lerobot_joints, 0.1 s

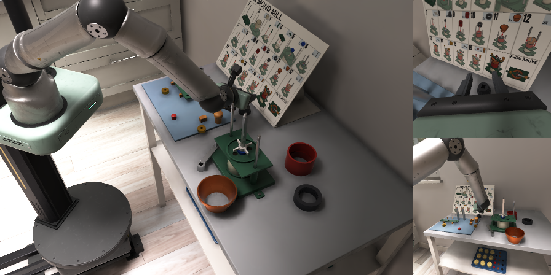R joints 4 53 24 99 85 36 36, 604 316 79, 21 84 -49, 97 -24 0, 45. Torso joints 492. Camera 821 -591 806, -26 66 -71, 93 36 -1
{"j1.pos": 4.1, "j2.pos": 52.8, "j3.pos": 24.2, "j4.pos": 99.3, "j5.pos": 85.4, "j6.pos": 35.9, "j7.pos": 35.6, "grip.pos": 41, "t1.pos": 491.6}

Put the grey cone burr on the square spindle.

{"j1.pos": 4.7, "j2.pos": 55.0, "j3.pos": 25.6, "j4.pos": 99.5, "j5.pos": 89.5, "j6.pos": 35.2, "j7.pos": 30.4, "grip.pos": 41, "t1.pos": 491.7}
